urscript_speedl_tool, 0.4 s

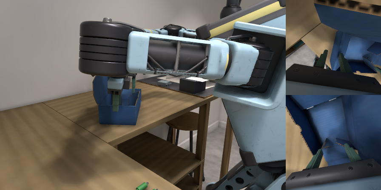R -85 272 956, 0 100 1, -99 -1 13, 70. L -99 270 742, -8 98 17, 7 -17 98, 37. Base. Camera 359, 0 30 96, 100 0 0

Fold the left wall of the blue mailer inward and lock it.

speedl(in_tool([-0.002, 0.001, -0.011, 0.00, -0.01, 0.00]), a=5) # right
rq_move(92) # right
speedl(in_tool([0.008, 0.007, -0.061, -0.03, 0.07, 0.02]), a=5) # left
rq_move(167) # left
set_base([0.001, 0.000, -0.001])
